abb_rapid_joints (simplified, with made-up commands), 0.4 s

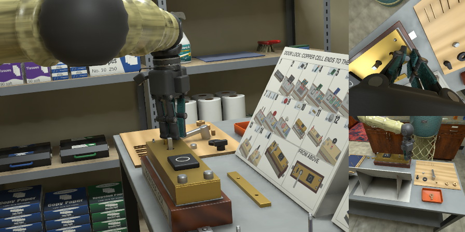R joints 91 42 85 117 -91 -85 -60, 639 -85 104, 0 0 -100, 71 71 0, 13. Torso joints 670. Camera 509 -1206 381, 12 97 -21, 99 -14 -8
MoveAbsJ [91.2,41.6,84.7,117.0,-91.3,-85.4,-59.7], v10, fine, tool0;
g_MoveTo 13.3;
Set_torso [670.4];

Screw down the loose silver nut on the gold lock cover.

MoveAbsJ [91.7,41.5,84.2,117.1,-91.1,-85.1,-12.2], v10, fine, tool0;
g_MoveTo 0.0;
Set_torso [669.1];
